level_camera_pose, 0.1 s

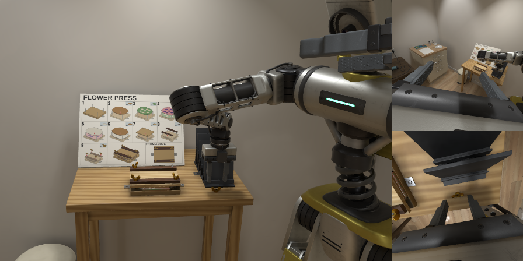R 102 523 1159, 0 100 0, 98 0 22, 46. L 171 35 457, -74 20 64, 67 20 72, 110. Base. Camera 576, 2 29 96, 100 -5 0
R525631540500600500598500522046 L543509364426520564567520572110 B500500500

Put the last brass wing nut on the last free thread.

R525632540
